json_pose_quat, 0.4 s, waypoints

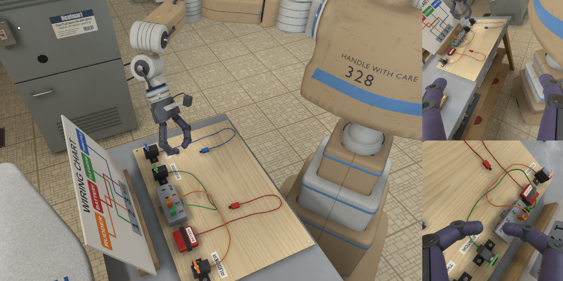R 425 -400 119, 26 54 -80, 94 5 34, 24, tips 0 -20 130, 0 20 130. L 273 168 291, 3 -81 -58, -95 15 -26, 126, tips 0 75 146, 0 -74 147. Base. Camera 885 -14 779, -58 -37 -72, -52 86 -2
{"right": {"position": [0.425, -0.400, 0.119], "rotation": [0.081, -0.619, -0.720, -0.305], "gripper": 0.024, "thumb": [0.000, -0.020, 0.130], "index": [0.000, 0.020, 0.130]}, "left": {"position": [0.273, 0.168, 0.291], "rotation": [0.260, 0.533, -0.712, 0.376], "gripper": 0.126, "thumb": [0.000, 0.075, 0.146], "index": [0.000, -0.074, 0.147]}, "base": [0.000, 0.000, 0.000]}

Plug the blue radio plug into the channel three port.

{"right": {"position": [0.360, -0.402, 0.104], "rotation": [-0.007, -0.516, -0.838, -0.177], "index": [0.000, 0.021, 0.131]}, "base": [0.000, 0.000, 0.001]}
